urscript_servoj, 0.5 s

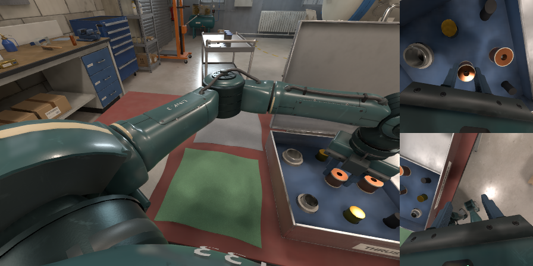R joints 132 64 -110 129 -75 92 -98, 359 -257 170, 17 -6 -98, -35 -94 -1, 68. L joints 90 6 -87 76 80 -89 67, 518 -31 58, 17 1 -99, -5 -100 -2, 35. Torso joints 276. Base. Head 43 40. Camera 92 58 414, 56 52 -64, 68 -73 0
servoj([2.3072, 1.1250, -1.9235, 2.2469, -1.3122, 1.6021, -1.7101]) # right
rq_move(98) # right
servoj([1.5663, 0.1059, -1.5255, 1.3259, 1.3920, -1.5599, 1.1614]) # left
rq_move(173) # left
set_torso([0.276])
set_base([0.000, 0.000, 0.0000])
set_head([0.7514, 0.6988])

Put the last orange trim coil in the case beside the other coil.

servoj([1.5612, 0.1061, -1.5276, 1.3250, 1.3877, -1.5558, 1.1605]) # left
rq_move(139) # left
set_base([0.000, 0.000, -0.0002])
set_head([0.7504, 0.6989])
